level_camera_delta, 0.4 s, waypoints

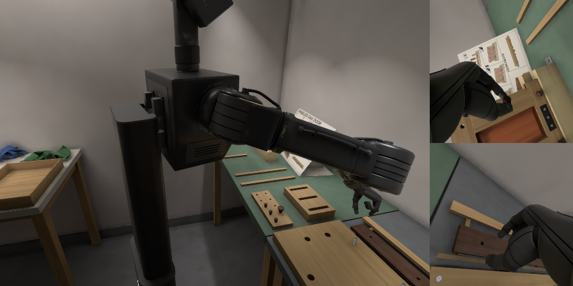R 515 526 621, -2 99 -15, 98 -1 -20, 19, tips 13 17 105, 13 61 105, 5 37 62, -9 34 55, -18 33 50. L 223 449 1209, 48 58 65, -77 -8 63, 1, tips 13 -31 105, 13 -51 105, 6 -38 53, -8 -36 47, -19 -35 43. Base. Camera 640, 0 39 92, 100 0 0

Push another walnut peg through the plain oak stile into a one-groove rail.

R500500500500500500501t500500500i500500500m500500500r500500500l500500500 L515428523507557503499t502487495i502512496m500500500r500500500l500500500 B500500500
